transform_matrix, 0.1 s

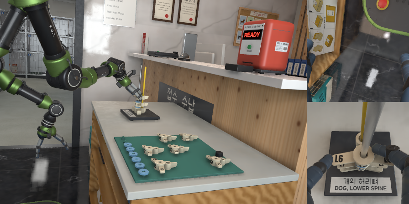R 604 215 861, 71 2 -71, 10 -99 7, 73, tips 0 -46 145, 12 29 145, -12 61 146. L 165 227 548, 24 2 -97, -97 -7 -24, 126, tips 0 75 145, 12 -74 147, -12 -74 147. Base. Camera 172 -1076 1118, 38 90 -21, 93 -36 9
right matrix: 0.700 0.103 0.706 0.604 0.122 -0.992 0.023 0.215 0.703 0.070 -0.707 0.861; gripper: 0.073; thumb: 0.000 -0.046 0.145; index: 0.012 0.029 0.145; middle: -0.012 0.061 0.146
left matrix: 0.075 -0.967 0.243 0.165 -0.997 -0.073 0.017 0.227 0.001 -0.244 -0.970 0.548; gripper: 0.126; thumb: 0.000 0.075 0.145; index: 0.012 -0.074 0.147; middle: -0.012 -0.074 0.147
base: 0.000 0.000 0.000

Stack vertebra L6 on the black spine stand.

right matrix: 0.701 0.103 0.705 0.604 0.123 -0.992 0.022 0.214 0.702 0.072 -0.709 0.852; gripper: 0.059; thumb: 0.000 -0.038 0.145; index: 0.012 0.027 0.145; middle: -0.012 0.049 0.148
left matrix: 0.075 -0.967 0.243 0.165 -0.997 -0.072 0.019 0.227 -0.001 -0.244 -0.970 0.548
